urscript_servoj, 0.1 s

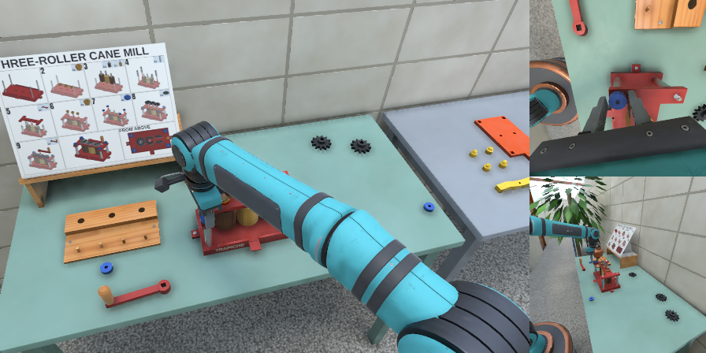R joints -1 -2 104 0 78 103, 636 10 138, 0 0 -100, 98 -21 0, 37. Camera 127 289 869, 51 -47 -72, -65 -76 4
servoj([-0.0173, -0.0296, 1.8143, 0.0003, 1.3543, 1.8027])
rq_move(169)

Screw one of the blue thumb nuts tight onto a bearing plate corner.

servoj([-0.0180, -0.0292, 1.8142, -0.0007, 1.3550, 1.1581])
